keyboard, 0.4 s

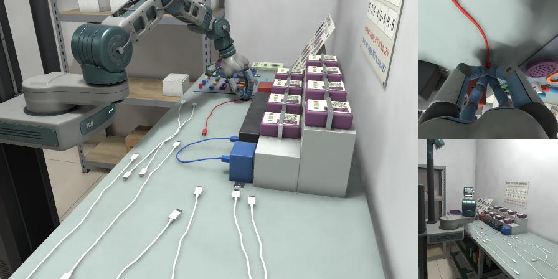R 137 445 1328, 43 90 1, 53 -26 81, 6, tips 0 -14 158, 13 0 158, 0 10 158, -9 0 157. Base. Camera 1276, 0 44 90, 100 1 0

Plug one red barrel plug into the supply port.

> r16 s1 x6
